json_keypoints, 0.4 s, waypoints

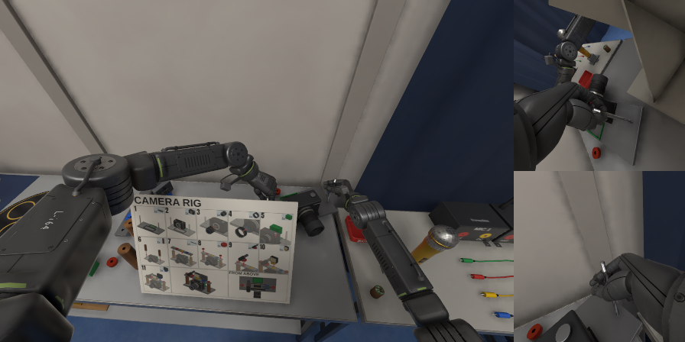R 660 -188 902, 50 67 -55, 82 -57 4, 0, tips 13 36 104, 21 46 107, 5 42 105, -9 35 51, -18 34 46. L 552 26 929, 13 -3 -99, 22 98 0, 0, tips 14 -40 103, 20 -53 106, 4 -37 104, -11 -38 102, -23 -40 92. Base. Camera 137 7 1466, 71 8 -70, 11 -99 0
{"right": {"points": [600.3, -268.3, 968.1, 651.5, -181.9, 901.8, 667.9, -193.3, 902.6], "thumb": [12.8, 35.6, 104.5], "index": [21.2, 46.3, 106.5], "middle": [5.0, 41.6, 105.2], "ring": [-8.7, 34.6, 50.9], "little": [-17.9, 34.0, 46.5]}, "left": {"points": [536.1, 30.0, 1048.2, 554.2, 36.0, 929.3, 549.8, 16.5, 929.4], "thumb": [14.2, -40.0, 103.0], "index": [19.6, -53.1, 106.5], "middle": [4.2, -37.4, 104.3], "ring": [-10.6, -38.1, 102.5], "little": [-23.0, -40.3, 92.0]}, "base": [0.0, 0.0, 0.000]}

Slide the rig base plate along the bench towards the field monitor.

{"right": {"points": [555.5, -251.1, 967.7, 598.1, -159.3, 902.4, 615.6, -169.0, 903.3], "thumb": [12.6, 38.5, 103.2], "index": [19.7, 38.6, 104.2], "middle": [4.9, 37.4, 103.8], "ring": [-8.8, 34.3, 51.0], "little": [-17.5, 34.0, 46.6]}, "left": {"points": [557.2, 64.0, 1048.8, 575.6, 71.4, 930.0, 572.2, 51.4, 930.0], "thumb": [14.6, -56.7, 94.8], "index": [16.6, -35.1, 99.5], "middle": [4.4, -32.8, 101.5], "ring": [-10.5, -38.0, 102.5], "little": [-22.9, -40.2, 92.0]}, "base": [0.0, -0.1, -0.001]}
